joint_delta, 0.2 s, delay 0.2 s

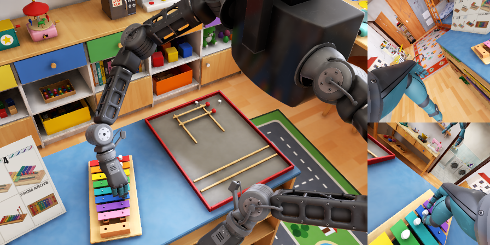R joints 54 32 -89 69 108 -41 -77, 513 -101 66, 5 3 -100, -1 100 3, 12, tips 15 28 124, 15 66 125, 7 43 74, -10 40 66. L joints 33 83 -62 130 30 -52 67, 429 319 239, 0 0 -100, -100 0 0, 96, tips 15 12 123, 21 -106 124, 4 -106 125, -13 -107 122. Torso joints 510. Camera 716 664 1171, -36 -61 -71, -86 50 1

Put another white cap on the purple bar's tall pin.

R501610480665462503531499t500500500i500500500m500500500r500500500 L500500500501500500500500
